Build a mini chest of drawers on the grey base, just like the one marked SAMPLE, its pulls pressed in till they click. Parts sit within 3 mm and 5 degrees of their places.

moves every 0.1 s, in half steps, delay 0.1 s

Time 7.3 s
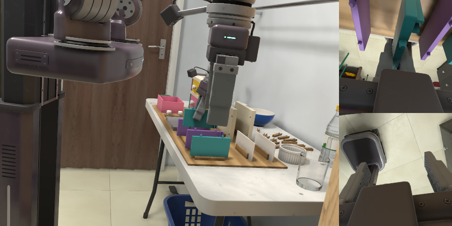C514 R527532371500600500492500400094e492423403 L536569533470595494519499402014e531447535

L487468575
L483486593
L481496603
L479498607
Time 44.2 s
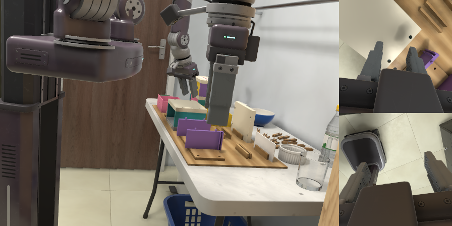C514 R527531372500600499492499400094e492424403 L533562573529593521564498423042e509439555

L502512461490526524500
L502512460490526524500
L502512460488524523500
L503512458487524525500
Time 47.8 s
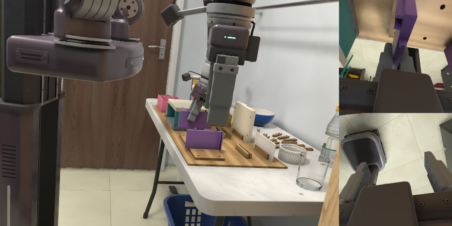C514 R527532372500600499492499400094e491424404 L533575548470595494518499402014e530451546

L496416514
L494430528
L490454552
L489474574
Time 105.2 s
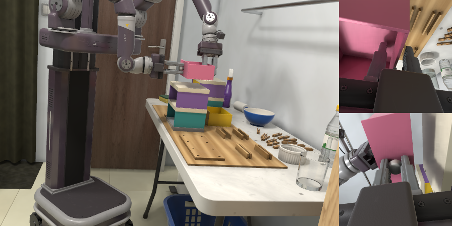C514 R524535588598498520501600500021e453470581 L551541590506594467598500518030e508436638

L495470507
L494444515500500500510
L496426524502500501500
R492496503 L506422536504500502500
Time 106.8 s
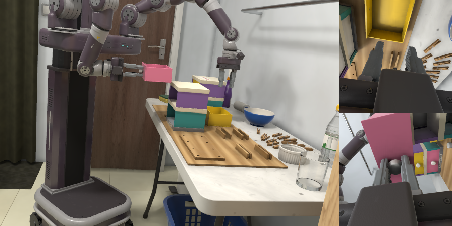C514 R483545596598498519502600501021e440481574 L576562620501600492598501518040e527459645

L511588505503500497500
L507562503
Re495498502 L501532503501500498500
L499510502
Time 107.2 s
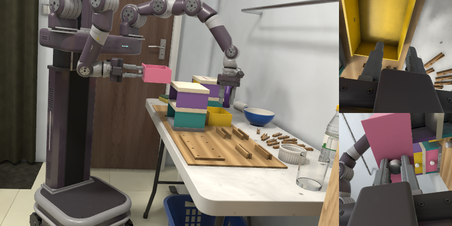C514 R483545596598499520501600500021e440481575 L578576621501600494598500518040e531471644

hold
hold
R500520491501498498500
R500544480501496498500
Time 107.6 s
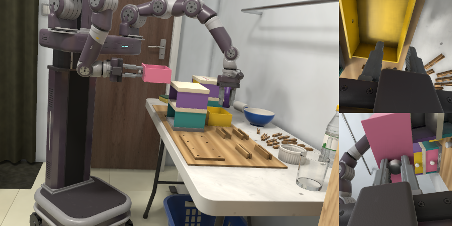C514 R483547596598498520502600501021e440483573 L578576621501600494598500518040e531471644

R499566471500496500500
R501580468500494500500
R500584465502494501500
R501584463502494501500
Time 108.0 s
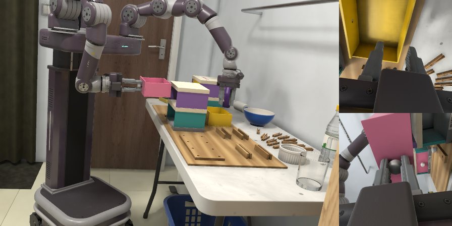C514 R483564589597497525503600502021e435499565 L578576621501600494598500518040e531471644

R504584465499494502500
R507580468499496502500
R510564476500496500500 L497498501
R514546484
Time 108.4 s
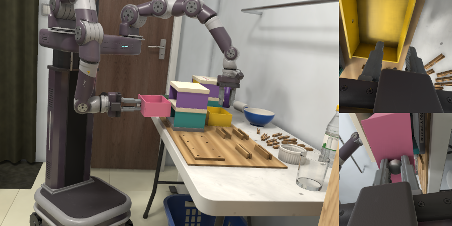C514 R485581582595496530503600502021e431515562 L578576621501600494598500518040e531471644

R516522494499500502500
R516506503
R515498505
R514496502
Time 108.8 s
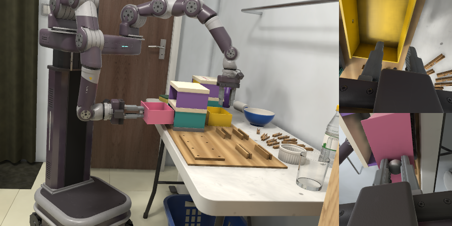C514 R489585581595497530502600502021e433518564 L578576621501600494598500518040e530471644

R511496496
R507498494
R512498499
R517496505501502498500
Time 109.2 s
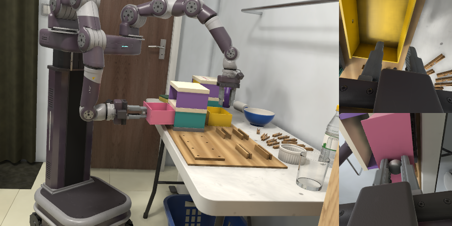C514 R492585581595497530502600502021e435518564 L578576621501600494598500518040e530471644

R520496513500506500500
R523498517500510500500
R528500517501510498500
R527500514501508498500
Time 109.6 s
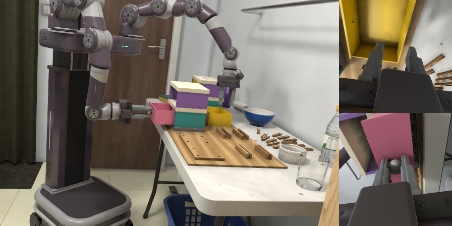C514 R498585584597497524503600502021e440518570 L578576621501600494598500518040e530471644

R516498509500506500500
hold
hold
hold
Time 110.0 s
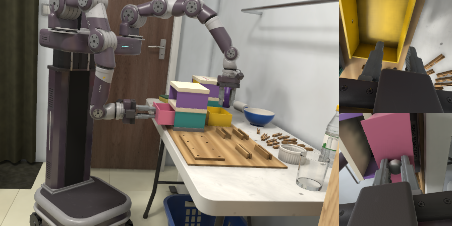C514 R500585585598497522502600502021e442518573 L578576621501600494598500518040e530471644

hold
R518498504
R536500507
R544500510498502499500
R544500510
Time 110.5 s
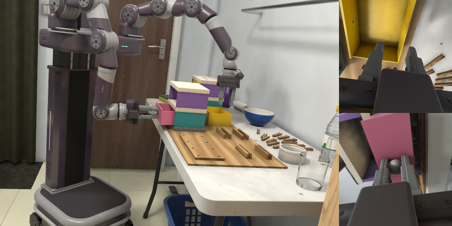C514 R506585586598497522503600502021e445518576 L578576621501600494598500518040e530471644

R537498510
R525498507
R518498504
R516498503
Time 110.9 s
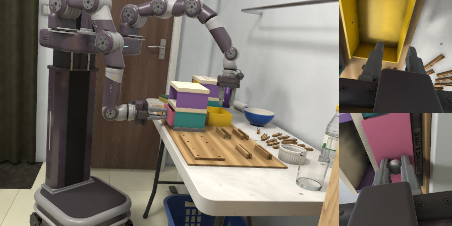C514 R514585588598497521503600501021e448519579 L578576621501600494598500518040e530471644

R516498503
R514498502
R506498501
hold
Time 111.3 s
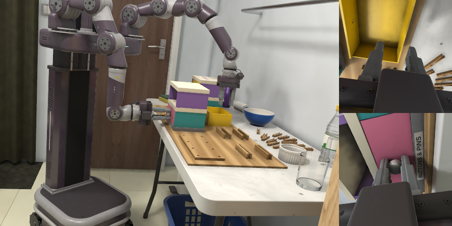C514 R518585588598497521503600501021e450519581 L578576621501600494598500518040e530471644

R497496501
hold
hold
R498498499 L501516507
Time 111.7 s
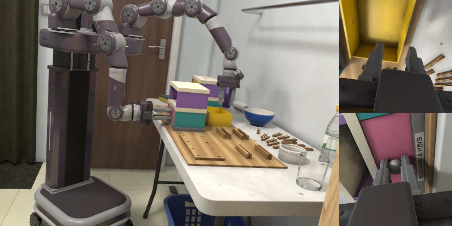C514 R518585589598497521502600501021e450519581 L578576621501600494598500518040e530471644

L505536513
L507546514
L508548512
L506546507
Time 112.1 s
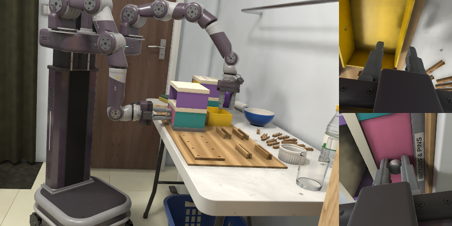C514 R518585588598497521502600501021e450519581 L580585623501600494598500518040e533481646

L503542503
L504538502
L504532502
L500518500
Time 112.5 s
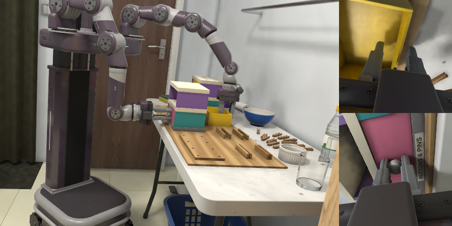C514 R518585588598497521502600501021e450519581 L582595624501600494598500518040e533491646

L497504501
hold
R497498501500500500510 L497496501500500500460
hold
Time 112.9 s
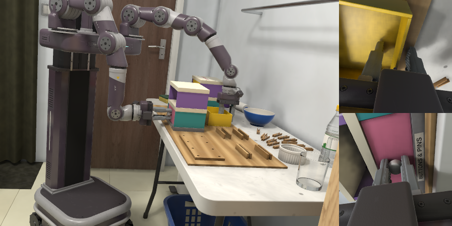C514 R518585588598497521502600501021e450519581 L582596624501600494598500518038e533491646

hold
hold
R492498499 L498494499
R469496495 L498476499
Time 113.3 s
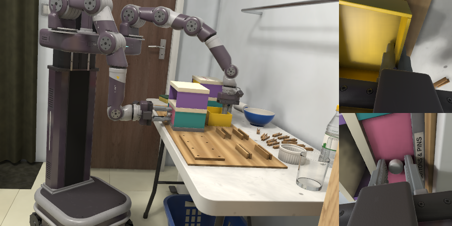C514 R517585588598498521502600501031e450519581 L582596624501600494598500518007e533491646

R449492493499500502511 L496452498
R447486507499500508500 L490432493
R455482528497502516500 L485420489
R472478549493502525500 L482410486
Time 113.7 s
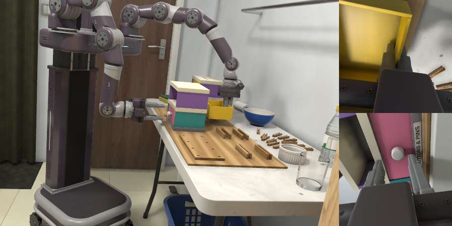C514 R507583590598505520495600500042e448512579 L581583623502600494598499518007e532478645

R485476563492502534500 L478404481
R490476572490502537500 L477398479
R488476573490502537500 L477398479
R487476571490502537500 L475398478
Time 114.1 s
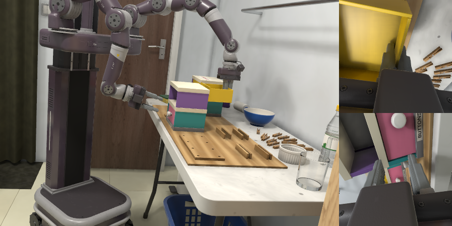C514 R505578605593532516469595493042e455491594 L576562619502600494598499518007e527460644

R490476568490504537500 L474404475
R495480561492502538500 L466418468
R504486552492500538500 L458434457
R515496535495500537500 L447458446
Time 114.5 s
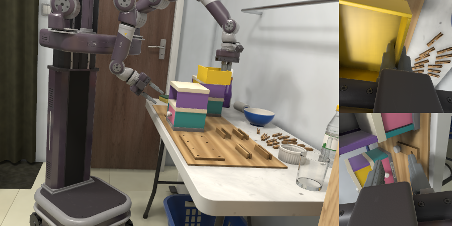C514 R504574618581558512443582488042e455472611 L570545612502600494598499518007e519447642

R525502522495500537500 L436478437
R530506515494498539500 L429490432499502502500
R531506514496496540500 L429494432
R529506513497498538500 L441496446
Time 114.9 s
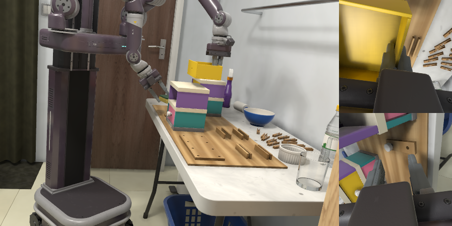C514 R511575623561579510423562484042e457463614 L556542598501600494598500517007e511442635

R529506513494500539500 L456498461
R529506515494498539500 L477498479
R529504515494498539500
R529504513494500539500
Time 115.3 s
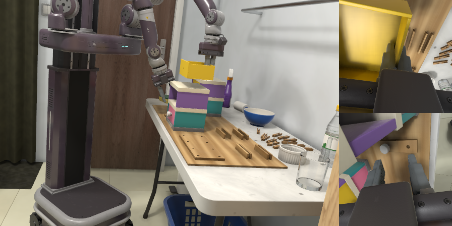C514 R518577625536593506409536482042e462463616 L550542592501600494598500517007e508442632

R526504516494500539500
R527502514495500537500
R527502512494500534500
R524506510495500526500
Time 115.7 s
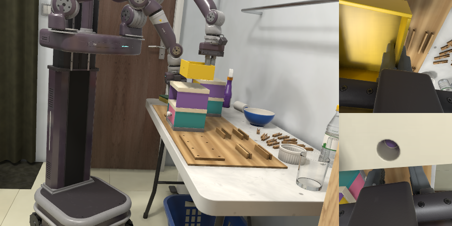C514 R525578629508600501402508481042e469474618 L550542592501600494598500517007e508442632

R517510505495500515500
R510508502497500507500
hold
hold
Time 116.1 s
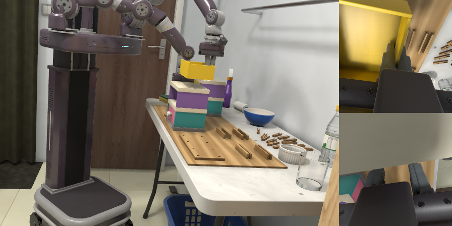C514 R528579630500600499402500481042e472482619 L550542592501600494598500517007e508442632

hold
hold
hold
R502518496501500498500
R507538494
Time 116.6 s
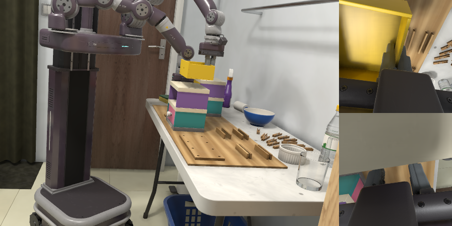C514 R528580630501600499402501481042e472484619 L550542592501600494598500517007e508442632

R507548494501500498500
R503546497
R500542500
R498534499
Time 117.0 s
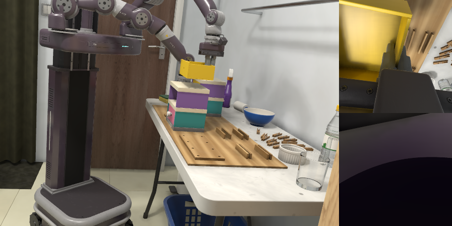C514 R530590629501600500402501481042e472495618 L550542592501600494598500517007e508442632

R496518498
R498504499
hold
R497498501501500498460
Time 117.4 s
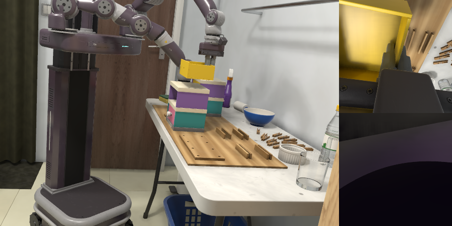C514 R530594628502600500402501481042e472498618 L550542592501600494598500517007e508442632

R497496501501500498460
R496496500500500500460
hold
R498496499
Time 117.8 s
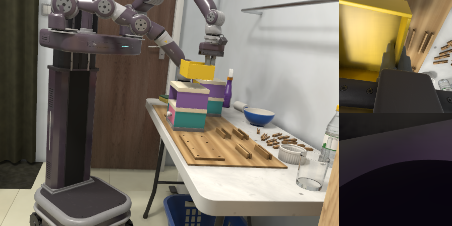C514 R530594629502600500402502481021e472497618 L550542592501600494598500517007e508442632

R497484501
R495468502
R490448507
R486434507502500496500
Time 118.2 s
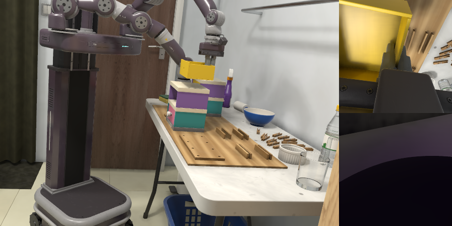C514 R529590629502600500402502481021e472490619 L550542592501600494598500517007e508442632

R478436499503500484500
R473446488505500474500
R470450483506500467500
R469454482506500467500e469416486 Le503502497
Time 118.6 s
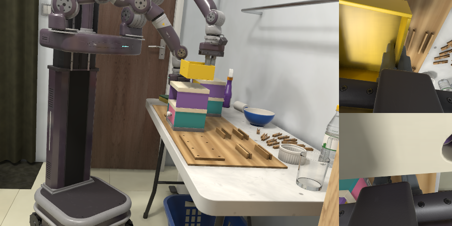C514 R525577628517598503403518481021e467468617 L550542592501600494598500517007e508442632

R469452482504500465500
R470452483504502465500
R470452483504502465500
R471450481503502464500
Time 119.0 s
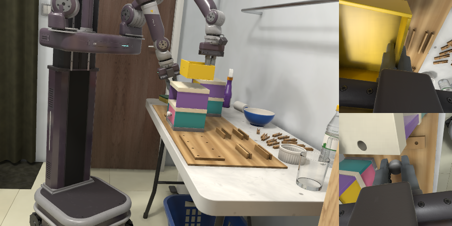C514 R519567624543590507412543483021e458454614 L550542592501600494598500517007e508442632

R471450481503502464500
R471450481504502465500
R471450481504502465500
R471450481503504464500
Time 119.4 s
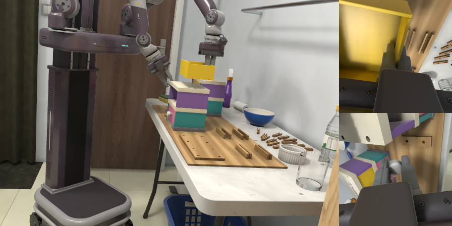C514 R512556620565575509426566486021e450447611 L550542592501600494598500517007e508442632

R475452478503504464500
R481454474504502465500
R496462463505500463500
R511468450507500464500
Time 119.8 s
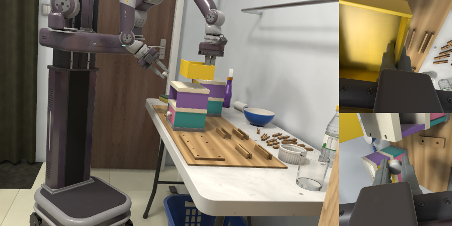C514 R508546614583555509446583489021e446447607 L550542592501600494598500517007e508442632

R520474443509498465500
R524476441507496464500
R522476440507496464500
R520474439509498465500
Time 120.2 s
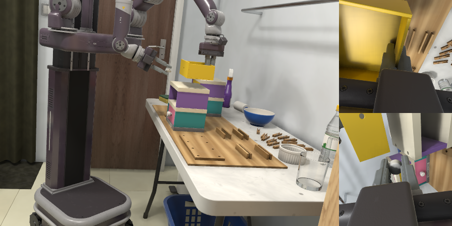C514 R512540601594530514470595493021e449456593 L550542592501600494598500517007e508442632

R519476441509498465500
R517476442506496466500
R513480451506498472500
R509486465504500480500
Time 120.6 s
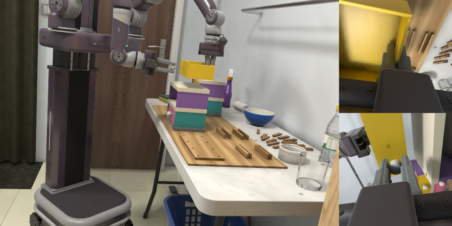C514 R517535588598505518495600499021e449466581 L550542592501600494598500517007e508442632

R503490484502500490500
hold
hold
hold
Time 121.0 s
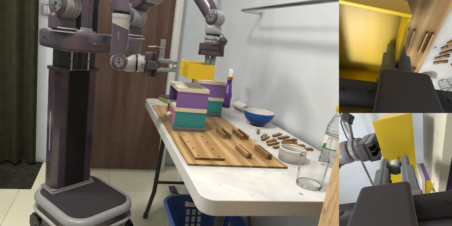C514 R518534585598498518502600501021e449468579 L550542592501600494598500517007e508442632

R510506511498498499500
R521512518
R520508515497498501500
R514502508
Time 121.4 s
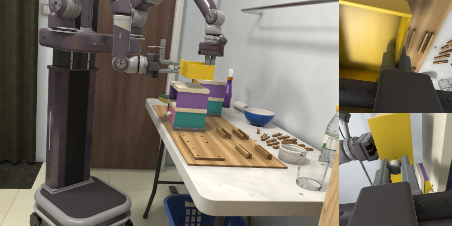C514 R521535587598498519502600500021e451470581 L550542592501600494598500517007e508442632

R509500504
R506498501
R502494501
R500492500
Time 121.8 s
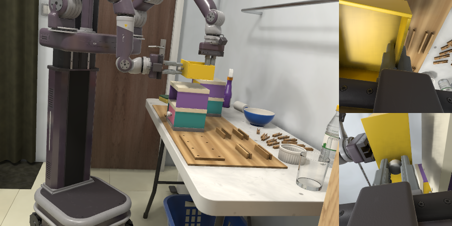C514 R523536588598498520502600499021e452470582 L550542592501600494598500517007e508442632

R502492501
R502494501
hold
R499500502 L497498501
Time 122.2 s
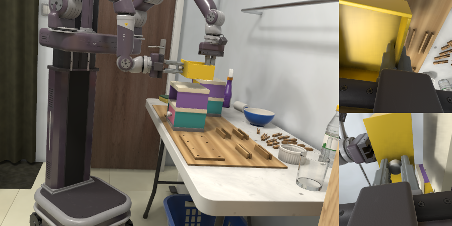C514 R524535588598498520502600499021e452469582 L550542592501600494598500517007e508442632

R504502502
R507500503
R507500503
R512498503
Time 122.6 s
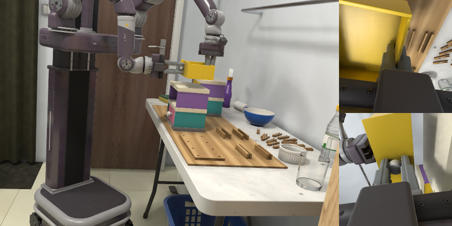C514 R525535588598498519502600499021e453470582 L551542592501600494599500517007e508442632

R514498504
R514496504500500500500
R514496504
R509496504
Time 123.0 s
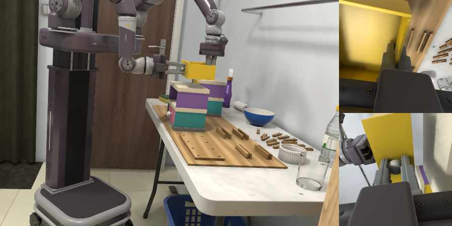C514 R526535588598498519502600499021e453470583 L551542592502600494598499517007e508442632

R503496503
R496494500
R491494500
R489496500
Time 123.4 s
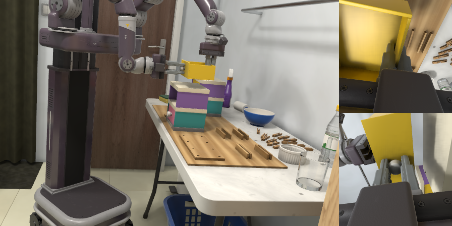C514 R525535588598499519501600499021e452469583 L550542592501600494598500517007e508442632

hold
hold
R496498500
hold
L499498502500500500523
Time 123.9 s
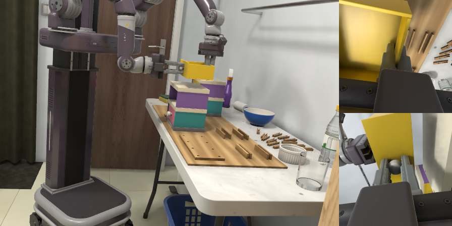C514 R524535588598499519501600499021e452469582 L550542592501600494598500517007e508441632

hold
hold
hold
L497494501498500499500
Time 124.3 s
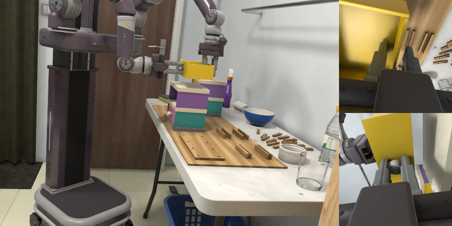C514 R524535588598498519502600499021e452470582 L550542592501600494598500517030e508442632

L497470507494500499500
L495442517490500498500
L490422533486500498500
R492496503 L485418544486500498500
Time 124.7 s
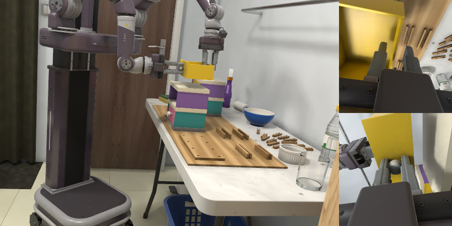C514 R524535588598498519502600499021e452470582 L549532596502599487598500517030e504433638

R469496506 L484436547492500499500
R440498508 L483458545
R414498512 L488480527
R397498516
